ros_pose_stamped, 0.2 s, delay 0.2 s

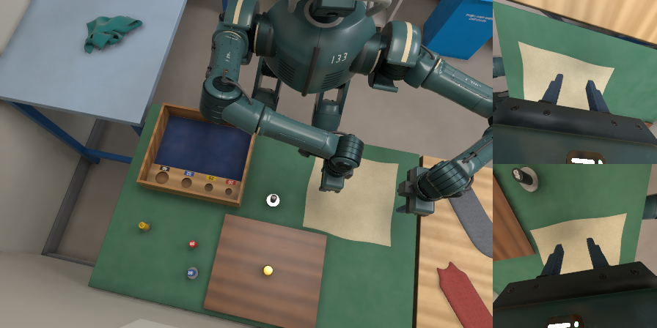R 390 101 103, 0 -1 -100, -100 -3 0, 45. L 405 315 105, 1 0 -100, 100 1 1, 45. Base. Camera 678 -56 961, -32 -7 -95, -21 98 0
right_pose: {position: {x: 0.3899, y: 0.1009, z: 0.1032}, orientation: {x: 0.717, y: -0.697, z: 0.004, w: 0.003}}
right_gripper: {position: 0.0450}
left_pose: {position: {x: 0.4051, y: 0.3147, z: 0.1053}, orientation: {x: 0.702, y: 0.712, z: 0.002, w: 0.001}}
left_gripper: {position: 0.0447}
base: {forward: 0.0000, left: 0.0000, turn_left: 0.000}

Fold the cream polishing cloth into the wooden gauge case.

right_pose: {position: {x: 0.3929, y: 0.1085, z: 0.0595}, orientation: {x: 0.697, y: -0.717, z: 0.002, w: -0.001}}
left_pose: {position: {x: 0.4049, y: 0.3188, z: 0.0613}, orientation: {x: 0.721, y: 0.693, z: 0.006, w: 0.003}}
